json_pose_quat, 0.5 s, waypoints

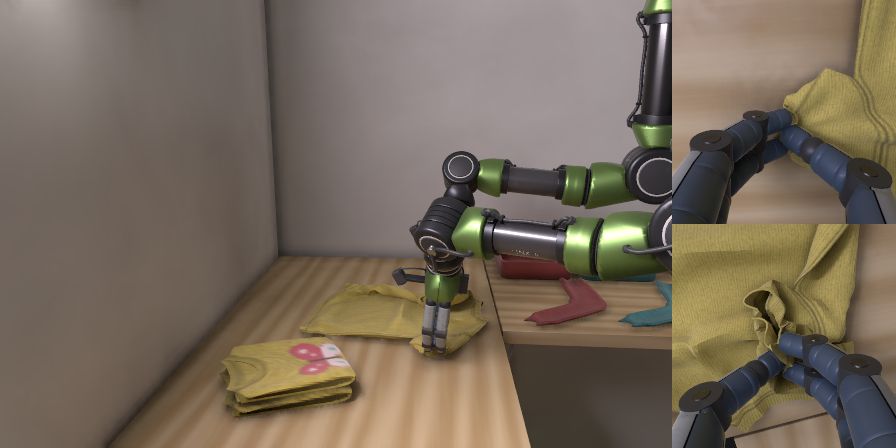R 442 -181 54, 12 -13 -98, 5 -99 14, 0, tips 0 -6 146, 12 4 147, -12 4 147. L 431 20 24, 10 0 -99, 0 -100 0, 0, tips 0 6 145, 12 -3 147, -12 -3 146. Base. Camera 283 991 467, 31 -92 -23, -95 -31 -3
{"right": {"position": [0.442, -0.181, 0.054], "rotation": [0.067, 0.996, 0.028, 0.059], "gripper": 0.000, "thumb": [0.000, -0.006, 0.146], "index": [0.012, 0.004, 0.147], "middle": [-0.012, 0.004, 0.147]}, "left": {"position": [0.431, 0.020, 0.024], "rotation": [0.001, -0.999, -0.001, -0.052], "gripper": 0.000, "thumb": [0.000, 0.006, 0.145], "index": [0.012, -0.003, 0.147], "middle": [-0.012, -0.003, 0.146]}, "base": [0.000, 0.000, 0.000]}

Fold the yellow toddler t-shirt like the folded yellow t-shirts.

{"right": {"position": [0.433, -0.157, 0.040], "rotation": [0.106, 0.992, 0.041, 0.062], "thumb": [0.000, 0.025, 0.125], "index": [0.012, -0.020, 0.132], "middle": [-0.012, -0.020, 0.133]}, "left": {"thumb": [0.000, -0.022, 0.126], "index": [0.012, 0.022, 0.132], "middle": [-0.012, 0.019, 0.133]}}
